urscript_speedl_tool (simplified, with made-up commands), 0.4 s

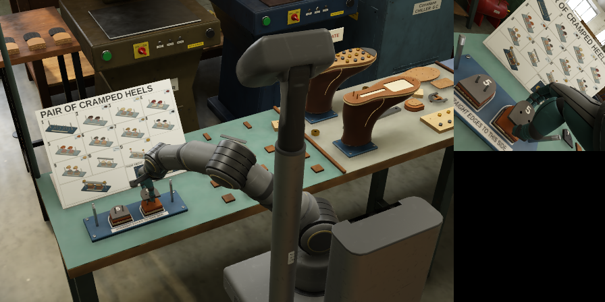R -243 1056 1263, 0 100 0, -44 0 90, 46, tips 13 10 105, 17 68 105, 4 68 106. Base. Camera 1133, -1 59 81, 100 2 0

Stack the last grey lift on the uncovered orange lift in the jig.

speedl(in_tool([-0.002, 0.002, 0.003, 0.00, 0.00, 0.00]), a=5)
rq_move(159)
set_thumb([0.000, 0.000, 0.000])
set_index([0.000, 0.000, 0.000])
set_middle([0.000, 0.000, 0.000])
set_base([0.000, 0.000, 0.000])
